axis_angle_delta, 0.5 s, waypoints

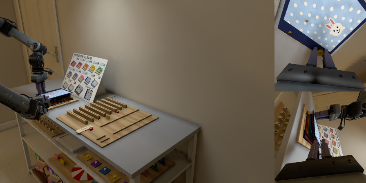R 299 -89 84, 64 77 -5, -1 7 100, 13. L 351 110 69, 0 0 -100, -89 -45 0, 22. Base. Camera -158 -1316 555, 66 67 -34, 71 -70 -1

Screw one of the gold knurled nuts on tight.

right position: 0.0 0.0 0.0
left rotation: 0.00 0.00 -1.00 6.7; gripper: 1.7
